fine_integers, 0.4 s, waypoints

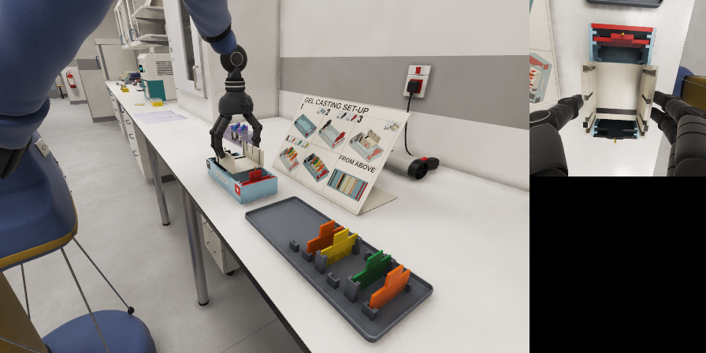R 641 -279 132, 0 0 -100, -99 13 0, 109, tips 0 -67 177, 15 64 179, -15 64 179. Base. Camera 198 -951 397, 58 70 -42, 77 -64 -1
64131,-27860,13169,20698,-23607,-20,10856,0,-6676,17723,1517,6428,17852,-1517,6430,17853,0,0,0

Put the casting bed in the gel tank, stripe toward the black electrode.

63915,-27908,12854,20706,-23609,-12,9353,0,-5166,17758,1517,5251,17878,-1517,5247,17879,0,-6,-5
